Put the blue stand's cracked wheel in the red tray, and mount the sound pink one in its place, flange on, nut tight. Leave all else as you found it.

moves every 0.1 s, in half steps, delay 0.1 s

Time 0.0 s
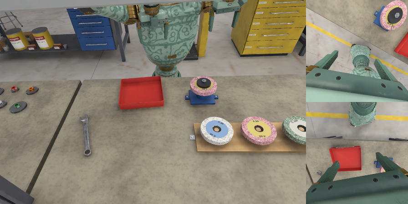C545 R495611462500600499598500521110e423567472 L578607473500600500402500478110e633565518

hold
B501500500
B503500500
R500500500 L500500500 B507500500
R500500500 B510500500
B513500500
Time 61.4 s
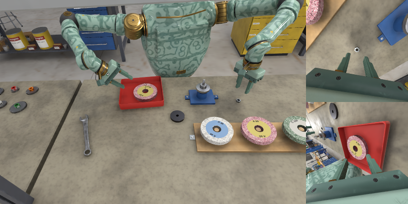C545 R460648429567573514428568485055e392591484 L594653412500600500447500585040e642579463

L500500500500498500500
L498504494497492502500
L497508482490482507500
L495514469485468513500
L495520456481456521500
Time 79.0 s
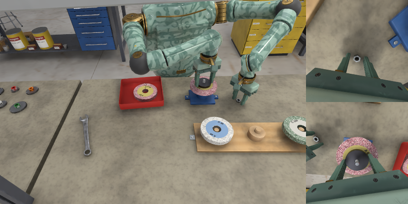C545 R551648420500600500404500472065e481608411 L593672412500600500448500585040e639584458

hold
hold
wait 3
R500494500
R500470500
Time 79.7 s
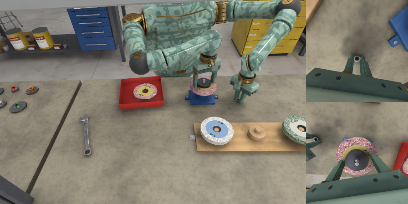C545 R551649420500600500404500472080e481608411 L593671413500600500448500585018e639584458

R501446502
R501434502
R500440503
R498464501
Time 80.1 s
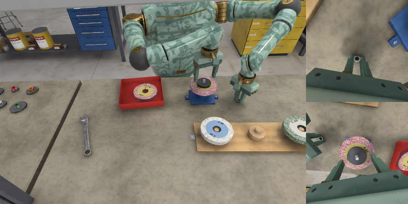C545 R551638420500600500404500472080e482600411 L593671413500600500448500585018e639584458

R498486501
hold
hold
R472500488500500500470 L498474501
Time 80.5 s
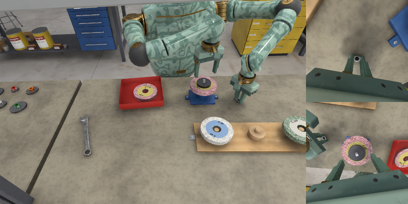C545 R551635420500600500404500472080e482598411 L593671413500600500448500585018e639584458

R440500472 L497446502500502500500
R413500459 L491418501500512500500
R403500455 L485400503502524499500
R397498451e398502506 L481392504502530499500
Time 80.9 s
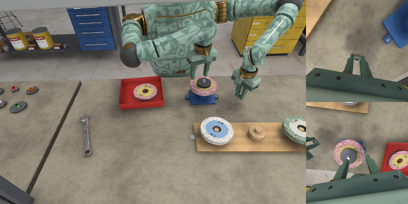C545 R538635414501600500404501472050e465598410 L592659413500600500453500588018e639576462

R395498451e398502513 L473396507502532499500
R395500451 L448410511500532500500
R395498451 L425428515500532500500
R395498451 L407456521500532500500
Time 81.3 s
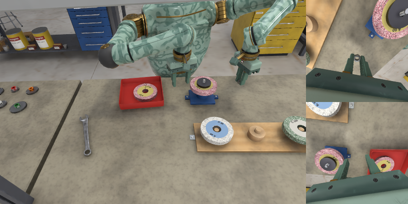C545 R519635405501600500404501472050e449599412 L587641414500600500471500596018e636568464

R395498451 L396480524501530502500e440478469
R396498450 L391496523501530502500
R397500451 L395498522500528500500
R397500451 L410500519500518500500
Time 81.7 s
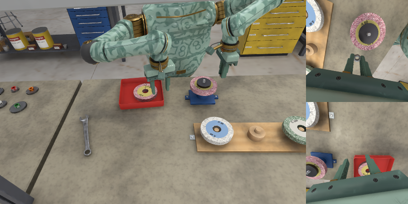C545 R494635393500600500404501472050e427597422 L563635419501600500496500600018e620562456

R397498451 L432500515501508502500
R397498451 L464500509
R397498451 L488500504
R397502451
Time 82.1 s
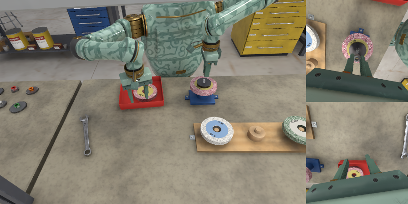C545 R472635383500600500404501472050e417596429 L551635422500600500502499600018e613562453

R404504454
R439504470
R477500489
hold
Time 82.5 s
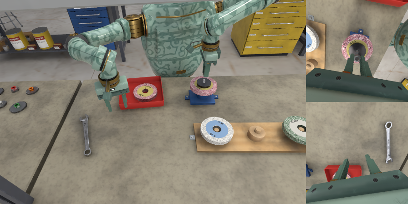C545 R456636375500600500404500472050e414596432 L551635422500600501502499600018e613562453

hold
L500498500
R501500502
L501508502
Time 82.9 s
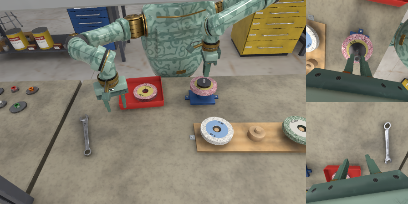C545 R456636375500600500404500472050e414596432 L551635422500600501502499600018e613562453

L500524503
L500532503
L498530501
L500526503
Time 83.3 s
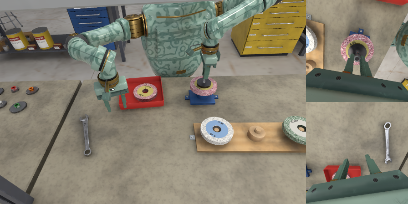C545 R456636375500600500404500472050e414596432 L551639422500600501502499600018e613564451

L501520502
L501512502
hold
hold
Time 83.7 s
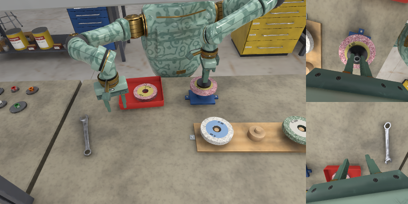C545 R456636375500600500404500472050e414596432 L551644422500600501502499600018e613566450

hold
R459506481 L500502500
R418514459 L500506500500508500500
R397524451 L500506500499546498500
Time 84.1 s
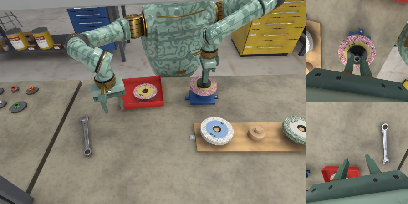C545 R448637371500600500404500472050e413596433 L551644422500600500504500600018e613567450

R397528451 L500504500500588500500
R399532450 L500504500500610500500
R403534452 L501504502500616500500
R416530460 L501504502500618497500
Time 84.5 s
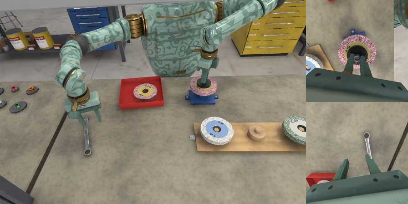C545 R429643362500600501404500472050e414597433 L551644422500600500560500580018e614567450

R436522470 L501504502500618497500
R465512483 L501504502500618500500
R488504494 L501504502502616499500
R499498498 L501504502502618499500
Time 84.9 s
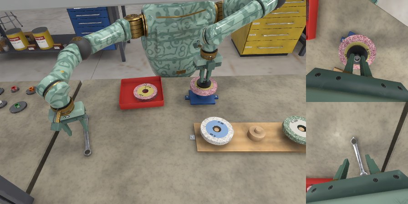C545 R418647357500600500404500472050e418598429 L551644422500600500600500498018e614567450

L501504502502618499500
L501504502502618499500
L503504500502618499500e498496501
L503504500502618499500
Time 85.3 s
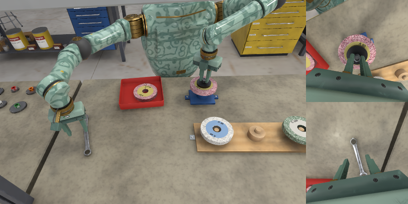C545 R418647357500600500404500472050e418598429 L551644422500600500573500432018e614568449

L503504500500618497500
L503502500500616497500
L503502500500618497500
L503502500502618499500
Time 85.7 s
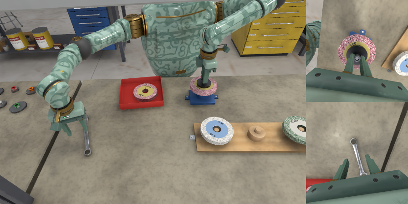C545 R418647357500600500404500472050e418598429 L551644422500600500487500401018e614567449

L503502500502616499500
L503502500499616498500
L503502500499610498500
L503502500500572497500
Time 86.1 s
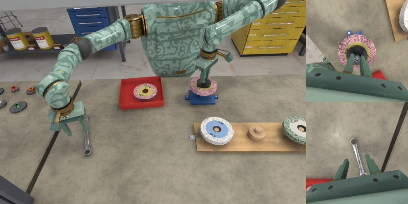C545 R418647357500600500404500472050e418598429 L551644422499600500425499434018e614568449

hold
hold
hold
L503502500500500500510
hold
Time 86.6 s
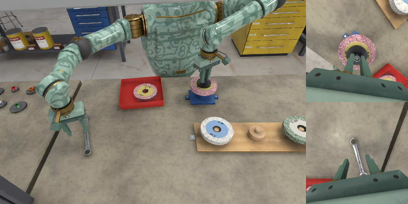C545 R418647357500600500404500472050e418598429 L551644422500600500413500452018e614568449

hold
L500500500
L498498501499476498500
L500498500500432500500
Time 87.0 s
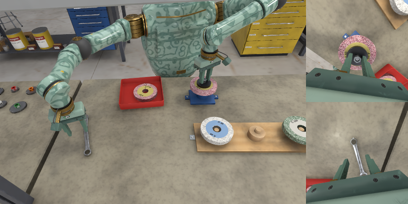C545 R418647357500600500404500472050e418598429 L551645422500600500413500450028e614568449

L500498500500398500500e498496501
L501500502500386500500
L500500503498384501500
L500500503498384501500
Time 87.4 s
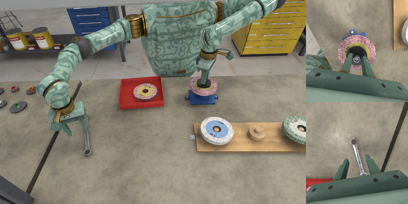C545 R418647357500600500404500472050e418598429 L551645422500600500467500406028e614568449

L500498500498384501500
L500498500498386501500e497494502
L500498500498384501500
L501498502500384500500
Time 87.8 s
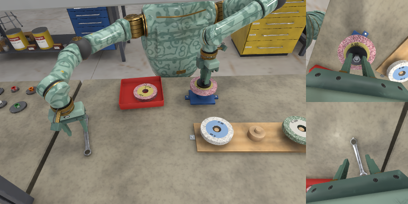C545 R418647357500600500404500472050e418598429 L551645422500600500539500408028e614568449

L501498502500384500500
L501500502498384501500
L498500501498384501500
L500498503498384501500
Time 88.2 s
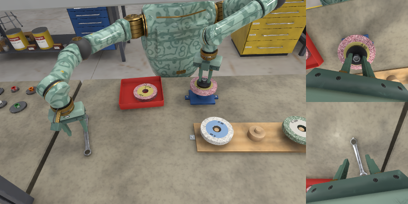C545 R418647357500600500404500472050e418598429 L551644422500600500595500467028e614567450

L501498502500384500500e498496501
L501498502500384500500
L500498500498384501500
L500498500498384501500
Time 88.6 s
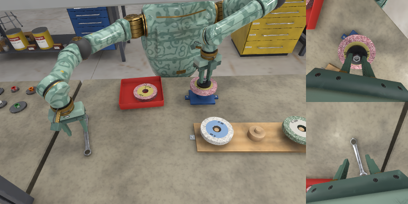C545 R418647357500600500404500472050e418598429 L551644422500600500588500548028e614567450

L500500500498384501500e500494503
L500500503500384500500
L500498503500410500500
L500498500500454500500
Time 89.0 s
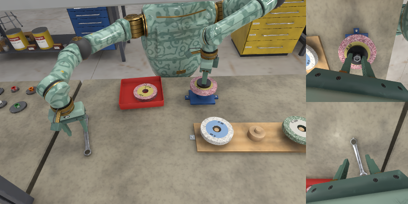C545 R418647357500600500404500472050e418598429 L551644422500600500522500597028e613566450

hold
hold
L500500503500500500472
hold
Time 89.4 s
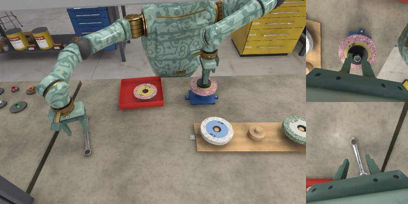C545 R418647357500600500404500472050e418598429 L551644422500600500502500600028e613566450

hold
L500498500
L500498500498526501500
L500498500500570500500
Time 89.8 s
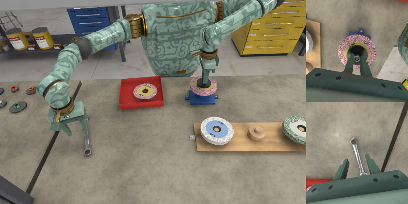C545 R418647357500600500404500472050e418598429 L551644422501600500502500600018e613566450

L500498500500604500500
L500498500500614500500
L501498502500616500500
L501498502502614499500
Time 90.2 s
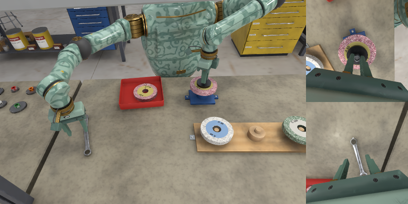C545 R418647357500600500404500472050e418598429 L551644422500600500569500572018e614567450

L501498502502616499500
L501498502502616499500
L501498502502616499500
L501498502502616499500
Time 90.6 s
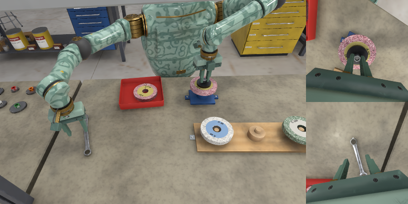C545 R418647357500600500404500472050e418598429 L551644422500600500600500497018e614568449

L501498502499614498500
L502498503499616498500
L504498502500616497500
L504498502500616497500
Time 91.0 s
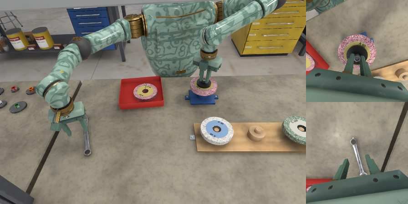C545 R418647357500600500404500472050e418598429 L551644422499600500565500424018e614568449

L504498502500616497500
R501498502 L503498500500616497500e497492502
L503498500500616497500
L503498500500614497500
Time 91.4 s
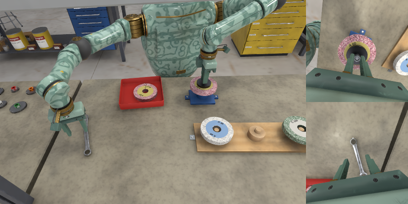C545 R418647357500600500404500472050e418598429 L551645422499600500487500401018e614568449

L504498499500616497500
L504498499500616497500
L504498499499590498500
L504498499499546498500
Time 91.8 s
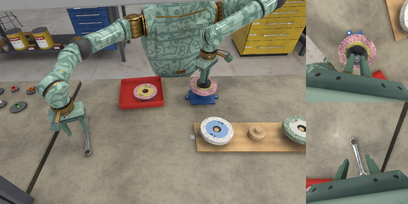C545 R418647357500600500404500472050e418598429 L551645422500600500424500435018e614568449

hold
hold
L503498498499500498510
hold
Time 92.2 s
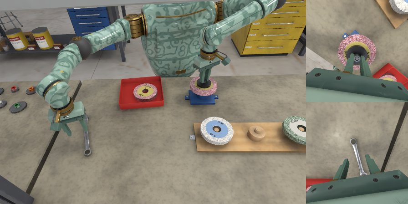C545 R418647357500600500404500472050e418598429 L551645422499600500412500452018e614568449

hold
hold
L500500503500492500500
L500500503500452500500
